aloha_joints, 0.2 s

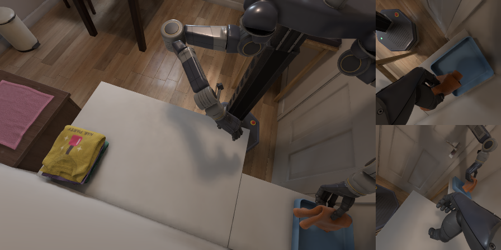R joints 84 80 -101 114 114 -58 -60, 352 -200 902, 2 11 -99, 20 97 11, 56, tips 15 12 124, 21 82 125, 4 82 125, -13 83 122, -28 85 109. L joints 37 99 -101 82 86 -62 -140, 630 184 960, 85 -12 -51, 50 -7 86, 7, tips 15 -36 123, 21 -58 125, 4 -59 124, -12 -55 122, -27 -57 109. Torso joints 548. Base. Camera 694 -375 1615, -42 -1 -91, -18 98 7
[0.641, 1.726, -1.767, 1.431, 1.497, -1.090, -2.438, 0.08, 0.015, -0.036, 0.123, 0.021, -0.058, 0.125, 0.004, -0.059, 0.124, -0.012, -0.055, 0.122, -0.027, -0.057, 0.109, 1.467, 1.401, -1.755, 1.982, 1.981, -1.006, -1.050, 0.58, 0.015, 0.012, 0.124, 0.021, 0.082, 0.125, 0.004, 0.082, 0.125, -0.013, 0.083, 0.122, -0.028, 0.085, 0.109, 0.548, 0.000, 0.000, 0.000]

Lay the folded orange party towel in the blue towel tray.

[0.637, 1.700, -1.765, 1.346, 1.501, -1.062, -2.524, 0.00, 0.017, -0.050, 0.118, 0.021, -0.050, 0.122, 0.004, -0.057, 0.123, -0.012, -0.055, 0.122, -0.027, -0.056, 0.109, 1.469, 1.401, -1.756, 1.983, 1.981, -1.006, -1.050, 0.58, 0.015, 0.012, 0.124, 0.021, 0.082, 0.125, 0.004, 0.082, 0.125, -0.013, 0.083, 0.122, -0.028, 0.085, 0.109, 0.548, 0.000, 0.000, 0.000]
